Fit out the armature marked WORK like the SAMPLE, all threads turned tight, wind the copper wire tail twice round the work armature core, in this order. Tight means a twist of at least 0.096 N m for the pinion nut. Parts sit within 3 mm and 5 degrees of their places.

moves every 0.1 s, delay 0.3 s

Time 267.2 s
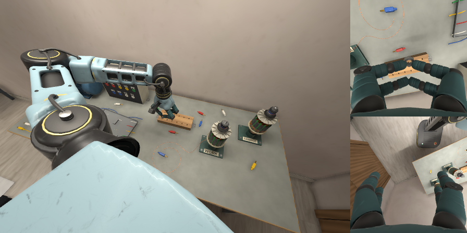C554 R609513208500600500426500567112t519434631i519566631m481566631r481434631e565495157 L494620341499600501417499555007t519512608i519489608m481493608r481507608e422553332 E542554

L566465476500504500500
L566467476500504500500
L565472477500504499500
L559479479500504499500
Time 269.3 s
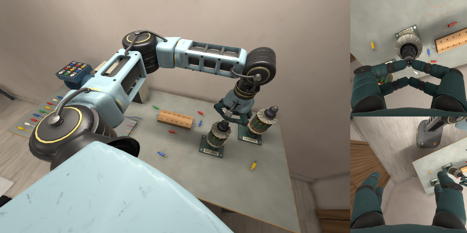C554 R609512208500600500426500567112t519434631i519566631m481566631r481434631e565495158 L551599321503600505423499564007t519512608i519489608m481493608r481507608e476547341 E542554

hold
hold
hold
L501500498500515500500t500497498i500503499m500504498r500496498
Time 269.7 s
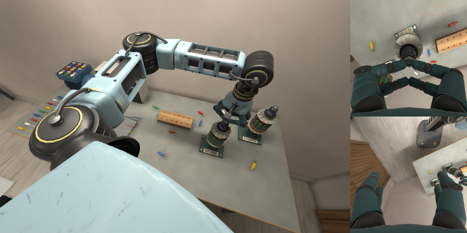C554 R609512208500600500426500567112t519434631i519566631m481566631r481434631e565495158 L551601321503600505423499564007t519512608i519489608m481493608r481507608e476548341 E542554

L502499496500531500500
L503499493500549499500
L503499491500560499500i500504498
L501499489500566500500
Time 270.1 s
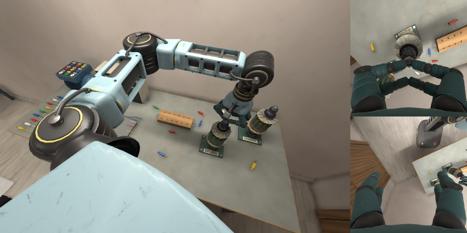C554 R609512208500600500426500567112t519434631i519566631m481566631r481434631e565495158 L551601321503600504434499575007t519512608i519489608m481494608r481506608e476548341 E542554

L499499488500569500500e500498500
L497500488500569500500
L494499489500569500500
L492500490500569500500
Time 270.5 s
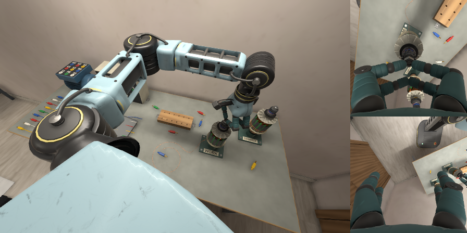C554 R609512208500600500426500567112t519434631i519566631m481566631r481434631e565495157 L552601317505600500506499600007t519512608i519489608m481494608r481506608e476549341 E542554

L491500492500570500500
L489500494500570500500
L488500496500569500500
L488500498500569500500t500496498
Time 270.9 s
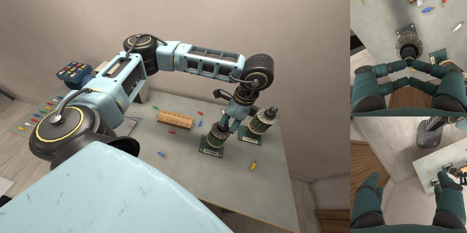C554 R609513208500600500426500567112t519434631i519566631m481566631r481434631e565495157 L550601314504600496579499561007t519512608i519489608m481494608r481506608e475549341 E542554

L488500500500569500500
L488500502500570500500
L489500505500570500500
L490500507500569500500e497497501
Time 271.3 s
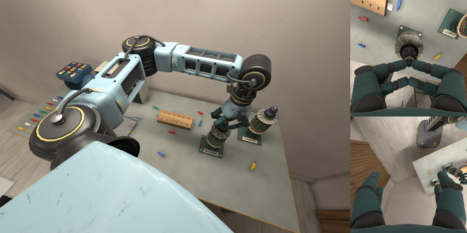C554 R609513208500600500426500567112t519434631i519566631m481566631r481434631e565495157 L547601313500600495600499491007t519512608i519489608m481494608r481506608e474550341 E542554

L492500508500569500500
L494500509500569500500
L496500510500570500500
L499500510500570500500
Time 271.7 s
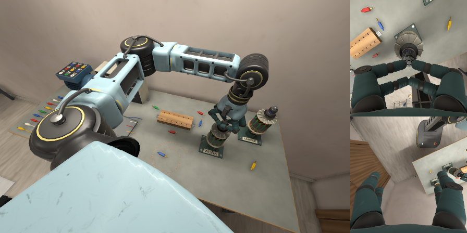C554 R609513208500600500426500567112t519434631i519566631m481566631r481434631e565495157 L543601316496600497550499413007t519512608i519489608m481494608r481506608e473550342 E542554

L501500510500570500500
L503500509500569500500
L505500508500568500500
L506500506500560500500
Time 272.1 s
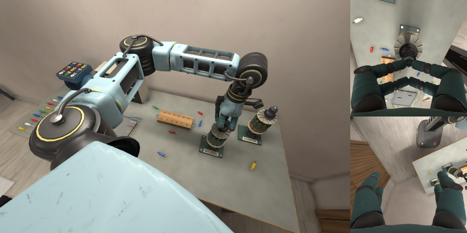C554 R609513208500600500426500567112t519434631i519566631m481566631r481434631e565495157 L543601319494600501467499406007t519512608i519489608m481494608r481506608e473550342 E542554

L505500504500550500500t500498498i500503498m500503498r500497498
L502500502501531499500t500499499i500501499m500501499r500499499
L500499501t500501500i500499500m500499500r500501500
L498498501t500503500i500497500m500497500r500503500
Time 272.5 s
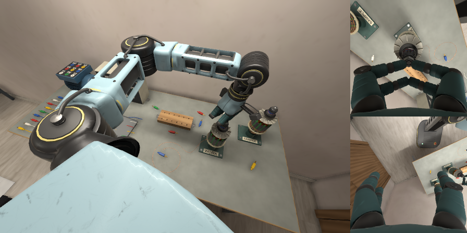C554 R609513208500600500426500567112t519434631i519566631m481566631r481434631e565495157 L545601322496600504411499454007t519512608i519489608m481494608r481506608e474550342 E542554

L498497500500498500500t500505500i500495500m500495500r500505500
L496497499500487500500t500503500i500497500m500492500r500508500
L495498497499473499500t500501501r500507501e498498501
L493499496499457499500t500500501i500499501e496496500
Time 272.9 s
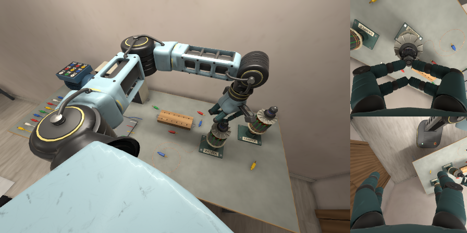C554 R609513208500600500426500567112t519434631i519566631m481566631r481434631e565495157 L546601322498600505406500465012t519514608i519486608m481491608r481509608e474550342 E542554

L492500494499445499500e496498501
L492500492499438499500
L494500490499436499500m500499501
L496499489500436499500
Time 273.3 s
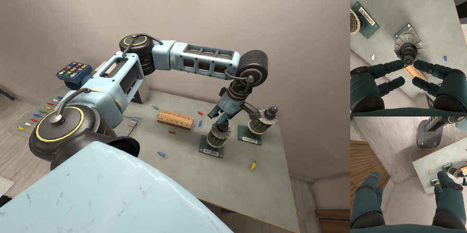C554 R609513208500600500426500567112t519434631i519566631m481566631r481434631e565495157 L544601321497600503431500428015t519516609i519484609m481485608r481515609e473549342 E542554

L498499489500436499500
L500500490500436499500
L502500490500436498500
L504500491501436499500
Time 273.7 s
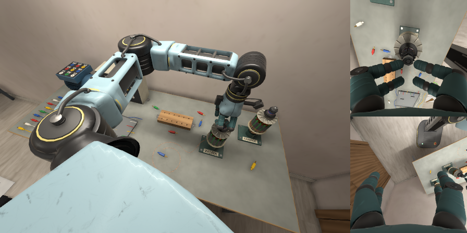C554 R609513208500600500426500567112t519434631i519566631m481566631r481434631e565495157 L543601317497600500502500400016t519516609i519484609m481484609r481516609e472550342 E542554

L505500492501435499500
L507500493501435499500e508497499
L508500494501436499500
L508499497501436500500
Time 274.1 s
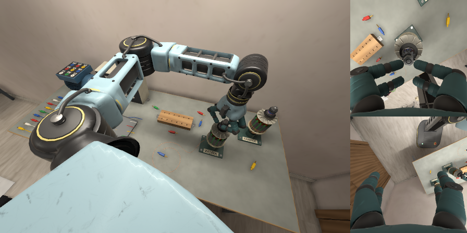C554 R609513208500600500426500567112t519434631i519566631m481566631r481434631e565495157 L544601314499600499573500432016t519516609i519484609m481484609r481516609e473550342 E542554

L509499499501436500500
L509499501500436500500
L509500503500436500500
L507500505500436500500
